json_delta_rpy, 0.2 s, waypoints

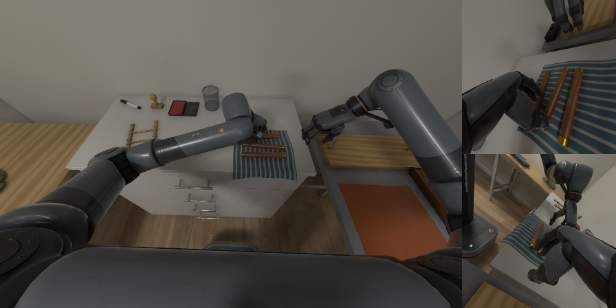R 493 -295 968, 0 0 -100, -1 100 0, 43, tips 17 17 124, 26 77 125, 6 76 124, -13 40 67. L 537 -78 923, 0 1 -100, -76 65 1, 42, tips 17 -17 123, 26 -76 124, 6 -76 124, -13 -41 67. Base. Head 2 55. Camera 122 2 1394, 57 2 -82, 3 -100 0

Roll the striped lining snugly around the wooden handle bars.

{"right": {"position": {"x": 8.7, "y": 5.3, "z": -2.2}, "thumb": {"thumb_x": -0.1, "thumb_y": 0.5, "thumb_z": 0.0}, "index": {"index_x": -0.1, "index_y": 0.3, "index_z": 0.0}, "middle": {"middle_x": 0.0, "middle_y": 0.7, "middle_z": 0.0}, "ring": {"ring_x": 0.0, "ring_y": -0.7, "ring_z": -0.5}}, "left": {"position": {"x": 12.1, "y": 9.0, "z": 2.0}, "rotation": {"roll": -0.1, "pitch": 0.3, "yaw": -9.0}, "thumb": {"thumb_x": 0.4, "thumb_y": -0.8, "thumb_z": 0.0}, "index": {"index_x": 0.4, "index_y": -0.2, "index_z": 0.0}, "middle": {"middle_x": 0.0, "middle_y": 0.7, "middle_z": 0.0}, "ring": {"ring_x": -0.2, "ring_y": -0.1, "ring_z": -0.8}}}
